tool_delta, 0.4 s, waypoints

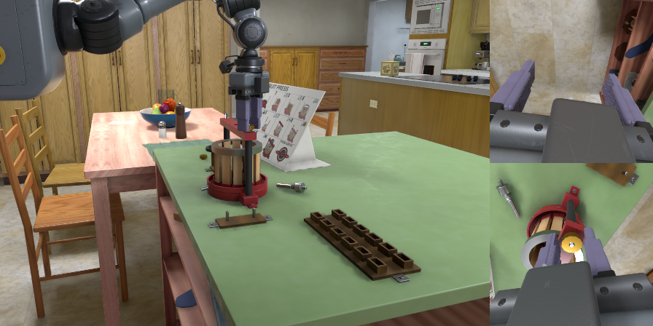R 10 181 993, -1 100 0, -61 -1 -79, 35. L -702 82 1336, 0 100 0, 99 0 16, 94. Base. Camera 380, 0 27 96, 100 0 0

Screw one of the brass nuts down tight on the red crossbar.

R499500500500500500492 L500500500 B500500500
